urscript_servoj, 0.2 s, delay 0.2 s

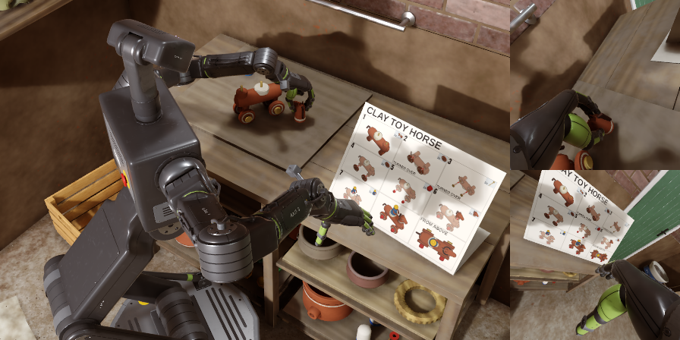R joints 19 118 -24 138 77 -42 52, 354 -348 196, 0 0 -100, 100 0 0, 96, tips 15 -12 123, 21 106 124, 4 106 125, -13 107 122, -28 104 102. L joints 50 46 -46 106 42 -79 41, 542 225 99, 1 -1 -100, -100 6 -1, 23, tips 15 -29 124, 24 -68 125, 6 -67 125, -10 -41 57, -22 -41 52. Torso joints 351. Base. Camera -204 -1163 1359, 28 66 -70, 91 -41 -3
servoj([0.3348, 2.0651, -0.4112, 2.4070, 1.3384, -0.7260, 0.9150]) # right
rq_move(0) # right
set_thumb([0.015, -0.012, 0.123]) # right
set_index([0.021, 0.106, 0.124]) # right
set_middle([0.004, 0.106, 0.125]) # right
set_ring([-0.013, 0.107, 0.122]) # right
set_little([-0.028, 0.104, 0.102]) # right
servoj([0.8727, 0.7965, -0.8073, 1.8417, 0.7353, -1.3836, 0.7083]) # left
rq_move(193) # left
set_thumb([0.015, -0.029, 0.124]) # left
set_index([0.024, -0.068, 0.125]) # left
set_middle([0.006, -0.067, 0.125]) # left
set_ring([-0.010, -0.041, 0.057]) # left
set_little([-0.022, -0.041, 0.052]) # left
set_torso([0.351])
set_base([0.000, 0.000, 0.0000])

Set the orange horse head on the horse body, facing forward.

servoj([0.3355, 2.0658, -0.4113, 2.4069, 1.3397, -0.7257, 0.9142]) # right
servoj([0.9083, 0.8049, -0.8006, 1.9669, 0.6444, -1.6400, 1.0203]) # left
rq_move(233) # left
set_thumb([0.017, -0.046, 0.118]) # left
set_index([0.022, -0.059, 0.123]) # left
set_middle([0.006, -0.059, 0.122]) # left
set_ring([-0.011, -0.042, 0.057]) # left
set_little([-0.022, -0.042, 0.051]) # left
set_base([0.000, 0.000, 0.0001])
